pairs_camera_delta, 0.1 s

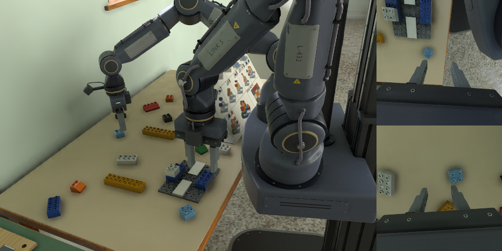R -234 -6 1199, 8 87 49, -28 -45 85, 48. L 34 91 808, 7 87 49, 89 17 -42, 48. Base. Camera 639, -7 -87 -49

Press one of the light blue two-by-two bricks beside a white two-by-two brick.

R: position x=-21 y=-1 z=+33 rotation rx=+0.0 ry=-5.1 rz=-2.3 | L: position x=+0 y=+0 z=+0 rotation rx=+0.0 ry=+0.1 rz=+0.0 | base forward=+0 left=+0 turn_left=+0.0
